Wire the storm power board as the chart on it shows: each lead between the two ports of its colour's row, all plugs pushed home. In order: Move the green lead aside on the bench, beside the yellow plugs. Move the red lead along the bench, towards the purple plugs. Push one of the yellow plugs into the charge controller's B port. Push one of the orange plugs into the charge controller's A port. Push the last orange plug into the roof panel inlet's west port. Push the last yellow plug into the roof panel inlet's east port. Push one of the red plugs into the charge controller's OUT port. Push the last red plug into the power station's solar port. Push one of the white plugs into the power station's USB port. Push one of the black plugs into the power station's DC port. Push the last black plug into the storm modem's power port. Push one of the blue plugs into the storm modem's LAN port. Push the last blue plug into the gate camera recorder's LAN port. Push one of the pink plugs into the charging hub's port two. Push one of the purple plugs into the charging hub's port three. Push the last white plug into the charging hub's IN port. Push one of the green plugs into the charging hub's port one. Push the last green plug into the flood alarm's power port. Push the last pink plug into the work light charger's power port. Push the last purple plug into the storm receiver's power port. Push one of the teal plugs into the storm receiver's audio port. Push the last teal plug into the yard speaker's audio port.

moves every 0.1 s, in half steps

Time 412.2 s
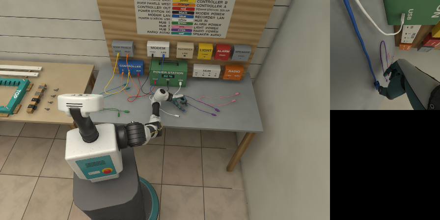C553 R537830508561563453563497578018t514523625i515570625m506543574r490540566l479539559e482791433

R504492504
R502490502
R496484496504500504500
R488476490508500510500
R484472485510500514500
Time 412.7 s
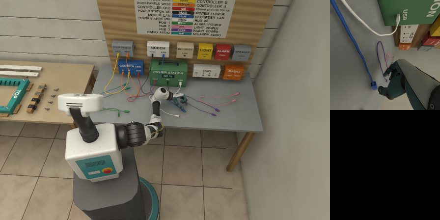C553 R536827508559567455563497578018t514523625i515570625m506543574r490540566l479539559e483791432

R484472485512500514500
R492474488517500517500
R498474492519500523500
R504472494521498527500
R502474494521498527500
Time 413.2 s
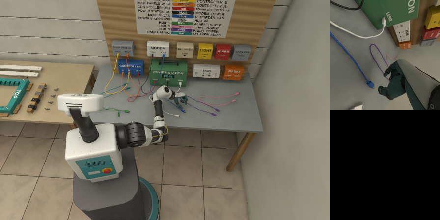C553 R535822507545583467562497578018t514523625i515570625m506543574r490540566l479539559e491793425

R500482496515500518500
hold
R498496498
hold
hold
hold
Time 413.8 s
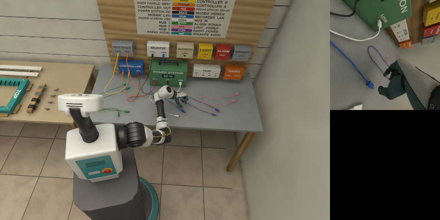C553 R535821507540587471563497578018t514523625i515570625m506543574r490540566l479539559e496793423

hold
R500496496
hold
hold
hold
R496506492492502490500
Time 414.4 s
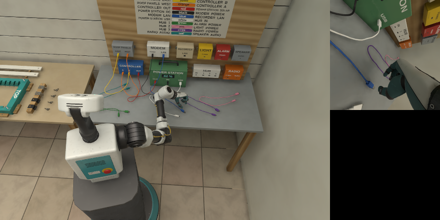C553 R535821506541586470563497578018t514523625i515570625m506543574r490540566l479539559e496793422

R492518488481504479500
R488526484477506473500
R488526486477506473500
R494524490481504479500
R498524496485502482500
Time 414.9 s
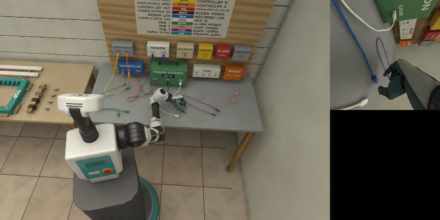C553 R534826503554571455566498575018t514523625i515570625m506543574r490540566l479539559e486794427

R500524500488500486500
R498524500490500486500
R498518502494500492500
R498512500
R504502504
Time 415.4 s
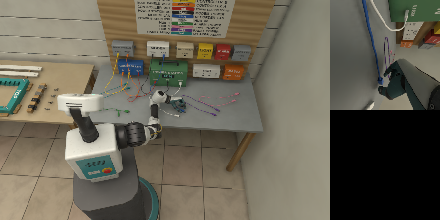C553 R534832504560563450566498575018t514523625i515570625m506543574r490540566l479539559e481793430

R506498506
R508492510
R508490510
R510488510
R510490510
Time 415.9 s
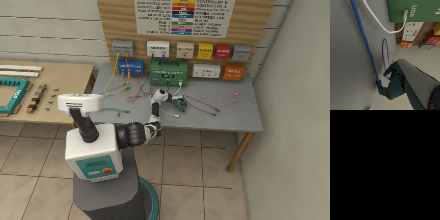C553 R536831506559563450566498575018t514523625i515570625m506543574r490540566l479539559e482791433

R510492510
R510492512
R510492512t501500500
R508492508
R504484506
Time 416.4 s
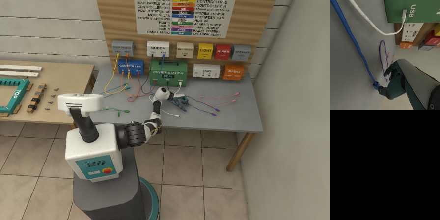C553 R539830509559563450566498575018t515523625i515570625m506543574r490540566l479539559e482788437

R500478500
R490474492504498504500
R481474483508500510500
R477472479512500514500
R479472479512500514500
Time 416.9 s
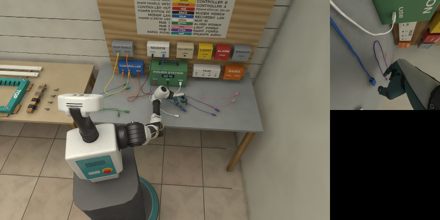C553 R536825507555570455565497576018t515523625i515570625m506543574r490540566l479539559e484791432

R488476484517500517500
R498478490519500523500
R504478494523500527500
R504478494521500525500
R500484496514500516500
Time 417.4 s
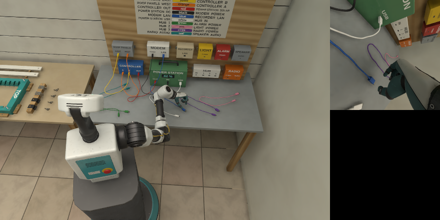C553 R535821506542585467566498575018t515523625i515570625m506543574r490540566l479539559e494793424

hold
hold
hold
hold
R498504498494500494500t500501500i500499500
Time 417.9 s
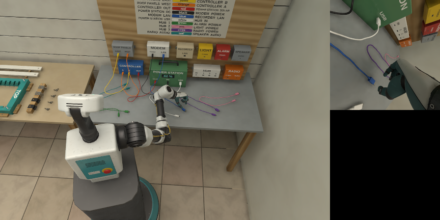C553 R535821506539586469566497575018t515523625i515570625m506543574r490540566l479539559e495792424

R496512500490500488500t500506499i500494499m500500499r500500499
R494518502486500484500t500501500i500499500m499500500r500500501
R494518502486500484500t500507499i501494499m500500499r500500499
R494520500486500484500t500499500i500501500m500500501r500500501
R496520500487500482500
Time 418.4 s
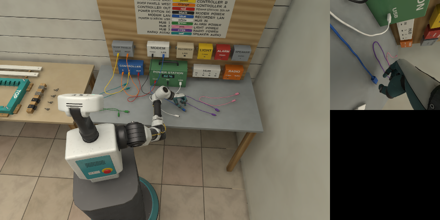C553 R534826506550576458565498576012t515528624i516566625m506543574r490540566l479539559e488793428

R496522500487500482500
R496522500488500484500
R496526498488500484500
R498526498488500484500
R496526498
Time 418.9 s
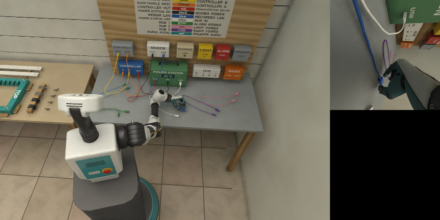C553 R534832506559565451565498576015t515526624i515568625m506543574r490540566l479539559e481792432

R498518500
hold
R500502496500500500500
Rt502501500
Rt502506499i501495499m500500499r500500499l500500499
Rt503513497i502489497m500500497r500500497l500500498
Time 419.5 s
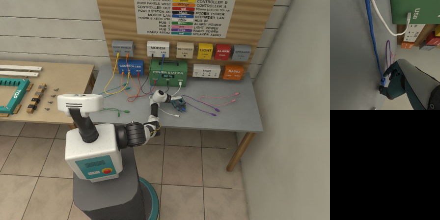C553 R534834507560563450565498576014t513526624i515568625m506543574r490540566l479539559e480791434

Rt503517496i502484496l501500497
Rm500500497r500500497
Rt501509497i501489497m500500497r500500497l501501497
R498500496t502509498m500500497r500500497
Rt502510498i502489497m500500497r500500497l500500498
